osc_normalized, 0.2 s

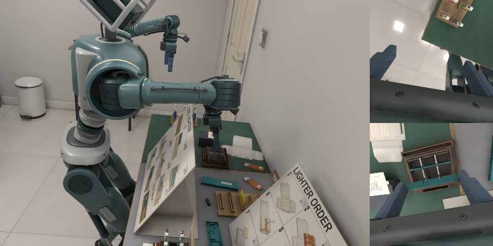R 449 -55 105, 22 -4 -98, -21 -98 0, 85. L 298 366 281, 0 0 -100, 0 -100 0, 110. Base. Camera 49 -1046 708, 23 86 -46, 97 -20 11

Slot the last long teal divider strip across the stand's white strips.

[-0.005, 0.013, -0.044, -0.007, 0.001, -0.003, -0.46, 0.000, 0.000, 0.000, 0.000, 0.000, 0.000, -1.00, 0.000, 0.000, 0.000]
